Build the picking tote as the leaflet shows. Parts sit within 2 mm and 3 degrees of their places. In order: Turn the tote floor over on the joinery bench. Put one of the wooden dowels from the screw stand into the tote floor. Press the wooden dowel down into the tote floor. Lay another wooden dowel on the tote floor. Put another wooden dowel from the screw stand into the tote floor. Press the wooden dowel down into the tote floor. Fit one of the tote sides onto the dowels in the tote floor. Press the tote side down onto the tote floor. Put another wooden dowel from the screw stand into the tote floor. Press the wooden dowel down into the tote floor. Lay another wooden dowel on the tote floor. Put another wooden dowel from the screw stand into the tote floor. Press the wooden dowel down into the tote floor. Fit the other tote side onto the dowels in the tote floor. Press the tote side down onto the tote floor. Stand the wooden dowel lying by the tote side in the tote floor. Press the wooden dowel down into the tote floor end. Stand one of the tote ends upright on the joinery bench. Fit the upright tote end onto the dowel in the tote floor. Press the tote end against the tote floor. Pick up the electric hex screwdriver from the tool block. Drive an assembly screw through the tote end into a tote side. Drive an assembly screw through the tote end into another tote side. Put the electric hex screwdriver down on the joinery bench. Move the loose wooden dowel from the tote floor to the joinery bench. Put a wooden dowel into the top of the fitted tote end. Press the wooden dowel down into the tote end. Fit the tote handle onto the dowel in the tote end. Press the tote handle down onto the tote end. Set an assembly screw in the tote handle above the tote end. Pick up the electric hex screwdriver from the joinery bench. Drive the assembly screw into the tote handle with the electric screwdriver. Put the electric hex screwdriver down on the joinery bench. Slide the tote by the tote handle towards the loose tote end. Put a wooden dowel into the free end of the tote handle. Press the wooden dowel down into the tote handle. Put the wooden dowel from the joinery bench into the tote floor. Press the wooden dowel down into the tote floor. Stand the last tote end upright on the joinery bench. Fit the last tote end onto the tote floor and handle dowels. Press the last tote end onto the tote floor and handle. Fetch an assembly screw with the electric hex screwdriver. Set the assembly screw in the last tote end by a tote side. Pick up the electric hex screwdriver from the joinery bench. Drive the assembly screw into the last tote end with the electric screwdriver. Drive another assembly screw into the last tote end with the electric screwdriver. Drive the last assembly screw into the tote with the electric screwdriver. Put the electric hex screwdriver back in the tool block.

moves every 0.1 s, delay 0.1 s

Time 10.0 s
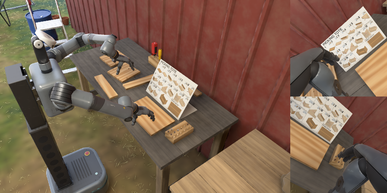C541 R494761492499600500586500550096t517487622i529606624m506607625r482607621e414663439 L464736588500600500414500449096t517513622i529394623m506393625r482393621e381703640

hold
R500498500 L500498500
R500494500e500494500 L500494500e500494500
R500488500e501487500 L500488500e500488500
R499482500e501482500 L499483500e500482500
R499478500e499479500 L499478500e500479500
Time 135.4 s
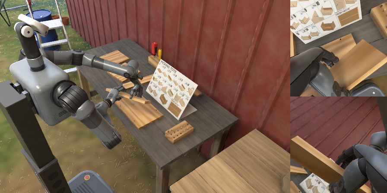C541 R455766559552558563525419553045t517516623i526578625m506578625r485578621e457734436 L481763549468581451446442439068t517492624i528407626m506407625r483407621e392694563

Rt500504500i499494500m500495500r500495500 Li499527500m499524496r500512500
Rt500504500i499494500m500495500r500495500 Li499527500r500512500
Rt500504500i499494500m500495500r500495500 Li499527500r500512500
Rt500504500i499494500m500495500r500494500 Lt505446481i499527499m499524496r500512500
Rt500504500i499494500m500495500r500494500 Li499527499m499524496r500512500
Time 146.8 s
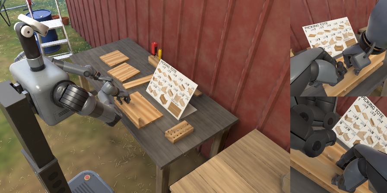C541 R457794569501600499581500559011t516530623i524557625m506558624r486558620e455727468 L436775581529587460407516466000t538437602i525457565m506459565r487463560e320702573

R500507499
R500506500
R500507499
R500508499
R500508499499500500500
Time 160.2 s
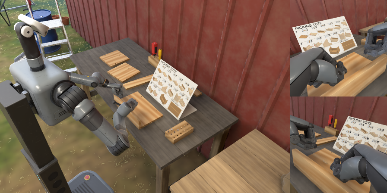C541 R469784546475588541560481577000t538563602i525542566m506540565r487538559e468725420 L453783571533587464409519464000t538437602i525457565m506459565r487463560e331719564

hold
L500501500
R500502501
R500502502
hold
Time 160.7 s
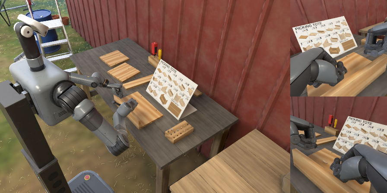C541 R469784545475588541560481577000t538563602i525542566m506540565r487538559e468725420 L453783571533587464409519464000t538437602i525457565m506459565r487462559e332719564

R499500500
hold
hold
B504500500
B516500500
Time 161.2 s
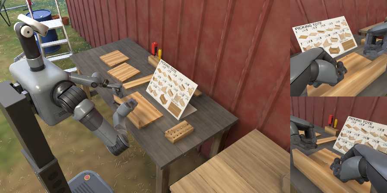C541 R468784546475588541560481577000t538563602i525542566m506540565r487538559e468725420 L453783571533587464409519464000t538437602i525457565m506459565r487462559e332719564

B531500500
B539500500
B537500500
B525500501
hold
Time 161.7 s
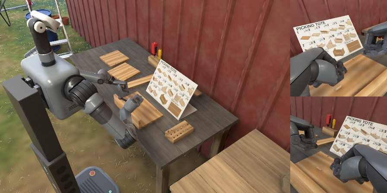C541 R480785557475588541561481577000t538563602i525542566m506540565r487538559e478725431 L464784583533587464409519464000t538437602i525457565m506459565r487462559e342719575

hold
hold
hold
hold
hold
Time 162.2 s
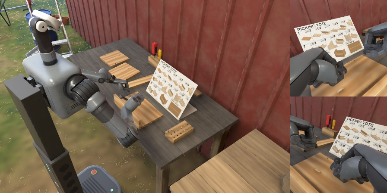C541 R479783557475587542560480577000t538563602i525542566m506540565r487538559e480725433 L463782582534587464409520464000t538437602i525457565m506459565r487462559e343719576

hold
hold
hold
hold
Rt499500500i500498500
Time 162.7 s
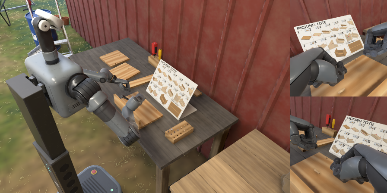C541 R480784559475588541560481577000t538563602i525542566m506540565r487538559e480725433 L465783584533587464409519464000t538437602i525457565m506459565r487462559e344719577

Rt499491508i499494518m500501501
Rt494469520i499507546m500502504r500500502
Rt490444521i502542558m500501505r500501504
R499499499t481440510i505563543m500502507r500501505
Rt485456501i505556512r500501504
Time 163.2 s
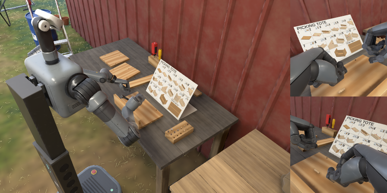C541 R481785559475588541560481577000t534533622i524548612m506541568r487538561e480725433 L465784584533587464409519463000t538437602i525457565m506459565r487462559e344719576

Rt489476496i503529497m500502505r500502504
hold
hold
R519499489497499498500t499506501i500496501
R538498478495498496500t499511502i499490501
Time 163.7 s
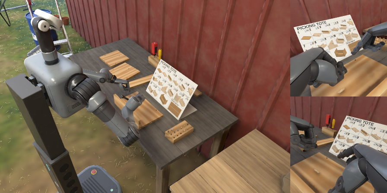C541 R481785559475588541560481577070t517487622i529604624m506543575r487540567e480725433 L465784584533587464409519463000t538437602i525457565m506459565r487462559e344719576

R547499473494498495500t500511501i499489500
R547500474494498495500t500512500i499491499
R546500475494498495500t500511500i499492499
R545500475493498495500t500512500i499489500e522467496
R544502475493498495500t500513500i499488500e520469499
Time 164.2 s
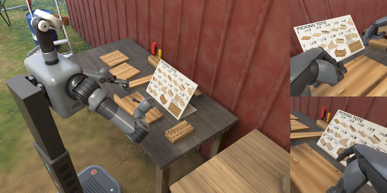C541 R504785545481593531556484581045t517504624i527589625m506543575r487540567e492710428 L465784584533587464409519464000t538437602i525457565m506459565r487462559e344719576

R544504475494498495500t500511500i499488500e516473500
R545506475494498495500t500509500i499488500
R545507475494498495500t500507500i499488500
R545509474494498495500t500507500i499489500
R544510475493498495500t500509500i500494500
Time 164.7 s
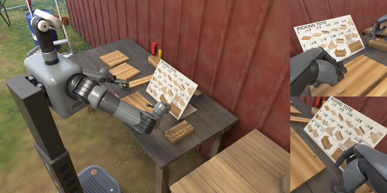C541 R529787532490598519551489585020t517520624i526570625m506543575r487540567e501696429 L465783584533587464409519464000t538437602i525457565m506459565r487462559e344719576

R544511476493498495500t500505499i499494498
R544512475494498495500t502522493i498477491m500500498r500500498
R543513475494498495500t500503500i500500501m500501500r500499500
R540512477494498495500t501509498i500494498m500500499r500500499
R525506486t502520492i499484491m500500497r500500497
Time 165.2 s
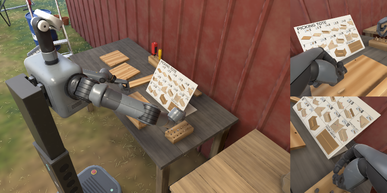C541 R554794517498600507547495588000t518537621i524551621m506544574r487540566e505691436 L465784584533587464409519463000t538437602i525457565m506459565r487462559e344719576

R508501496t499495502i501507502m500500501r500500501
Rt499490503
Rr500500502
hold
hold
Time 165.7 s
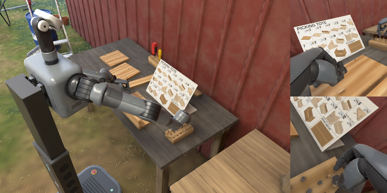C541 R561796514501600504546496589005t517532623i525561625m506544575r487540567e506690440 L465784584533587464409519464000t538437602i525457565m506459565r487462559e344719576

hold
R500500500
R500499500
hold
hold
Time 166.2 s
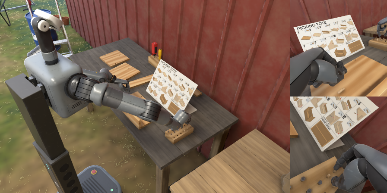C541 R561795514501600504546496589007t517530623i525562625m506544575r487540567e506690440 L465784584533587464409519464000t538437602i525457565m506459565r487462559e344719576

hold
R499507501
R498513503499500499500
R497514502
R499512501
R500511500
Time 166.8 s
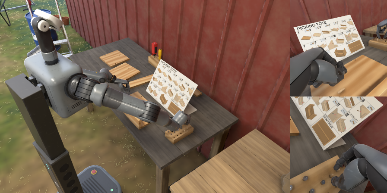C541 R560800515501600503546496589007t517530623i525562625m506544575r487540567e505694442 L465784584533587464409519464000t538437602i525457565m506459565r487462559e344719576

R500510500
hold
R500501500
hold
hold
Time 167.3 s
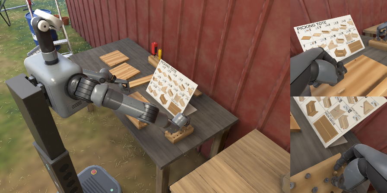C541 R560804515501600503546496589007t517530623i525562625m506544575r487540567e504698443 L465784584533587464409519464000t538437602i525457565m506459565r487462559e344719576

Rt500503500i500496500
Rt500505500i499494500
Ri499494500
Rt500504500i499494499
Rt500504500i499494499
Rt500501500i500496500
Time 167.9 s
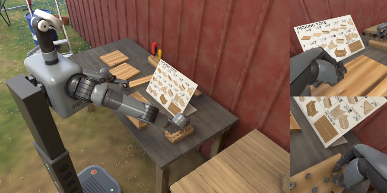C541 R560804515502600503546496589000t517535624i524556625m506544575r487540567e503698443 L465784584533587464409519464000t538437602i525457565m506459565r487462559e344719576

Rt501503499i500496499m500500499r500500499
Rt501506498i500493497m500500497r500500497
hold
Rt501508498i499492497m500500497r500500497
Rm500500497r500500497
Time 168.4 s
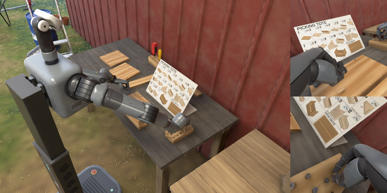C541 R560804515502600503546496589000t517536623i524554625m506544573r487540564e503698443 L465784584533587464409519463000t538437602i525457565m506459565r487462559e344719576

Rm500500497r500500497
Rm500500497r500500497
hold
Rm500500497r500501498
hold
